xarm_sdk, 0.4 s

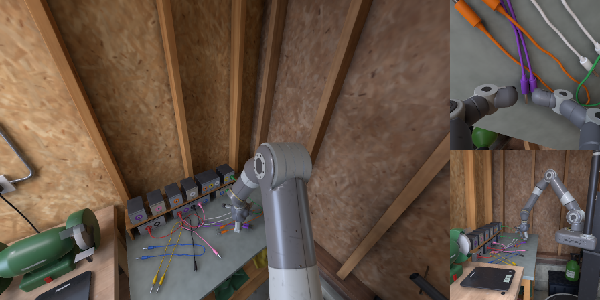R 563 -10 59, 15 -15 -98, 86 -46 20, 16, tips 0 -21 158, 30 125 157, 0 19 160, -30 125 157. Base. Camera 31 147 847, 86 -9 -50, -11 -99 0
arm.set_servo_cartesian([562.7, -9.7, 58.8, 168.4, 3.7, 61.2])
arm.set_gripper_position(90)
arm.move_thumb(0.0, -20.9, 157.9)
arm.move_index(30.3, 124.8, 156.8)
arm.move_middle(0.0, 18.6, 160.0)
arm.move_ring(-30.3, 124.8, 156.8)
base.move(0.0, 0.0, 0.0)

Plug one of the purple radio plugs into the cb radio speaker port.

arm.set_servo_cartesian([563.4, -12.4, 40.3, 167.6, 4.0, 65.3])
arm.set_gripper_position(89)
arm.move_thumb(0.0, -20.7, 158.1)
arm.move_index(30.3, 124.6, 157.5)
arm.move_middle(0.0, 18.2, 159.9)
arm.move_ring(-30.3, 124.4, 157.2)
